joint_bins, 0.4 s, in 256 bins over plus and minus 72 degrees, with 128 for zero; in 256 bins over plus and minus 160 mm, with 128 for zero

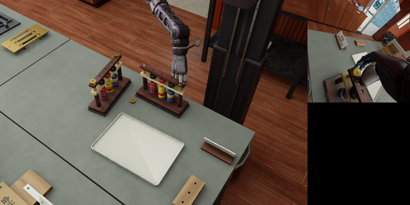R joints 9 47 -57 125 13 -55 33, 325 -85 194, -1 0 -100, 81 59 -1, 20, tips 12 24 104, 20 57 105, 5 57 105, -8 34 50, -18 34 45. Torso joints 921. Base. Camera 1102 362 1061, -52 -41 -75, -60 80 -1

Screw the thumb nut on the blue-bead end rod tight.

105 95 149 129 85 89 159 17 128 128 128 128 128 128 128 128 128 128 128 127 128 128 126 129 128 128 128
